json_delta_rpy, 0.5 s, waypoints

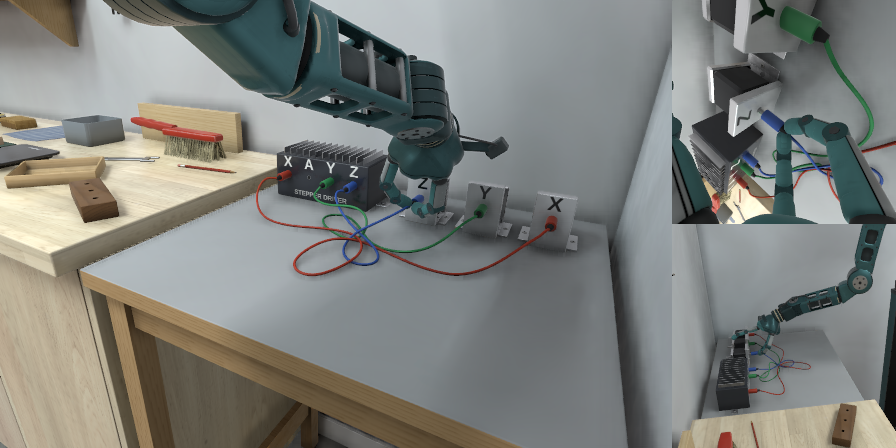R 521 -70 51, 46 20 -86, -88 22 -42, 74, tips 0 -116 131, 8 5 148, -9 5 149. Base. Camera -91 -218 271, 84 38 -39, 42 -91 1

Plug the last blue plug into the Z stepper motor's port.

{"arm": {"position": {"x": 20.1, "y": -1.3, "z": 2.3}, "grip": 0.48, "thumb": {"thumb_x": 0.0, "thumb_y": -0.3, "thumb_z": -0.7}, "index": {"index_x": -14.9, "index_y": -8.4, "index_z": -10.0}, "middle": {"middle_x": 15.1, "middle_y": -8.5, "middle_z": -10.0}}, "base": {"forward": 0.1, "left": 0.0, "turn_left": 0.0}}
